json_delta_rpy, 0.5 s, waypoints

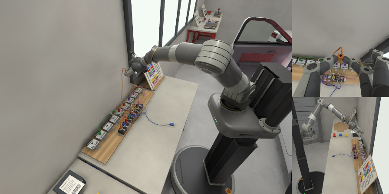R 699 -259 414, 69 -34 -64, -36 -93 10, 13, tips 0 -20 176, 30 94 177, 0 16 178, -30 94 177. Base. Camera 528 639 951, 4 -76 -65, -100 -4 -1

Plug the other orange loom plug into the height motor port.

{"arm": {"position": {"x": -45.1, "y": 11.7, "z": 37.7}, "rotation": {"roll": 0.1, "pitch": 0.2, "yaw": 0.0}, "grip": 0.00, "thumb": {"thumb_x": 0.0, "thumb_y": 14.2, "thumb_z": -5.1}, "index": {"index_x": 0.0, "index_y": -0.3, "index_z": 0.1}, "middle": {"middle_x": 0.0, "middle_y": -20.5, "middle_z": -8.3}, "ring": {"ring_x": 0.0, "ring_y": -0.5, "ring_z": 0.4}}}
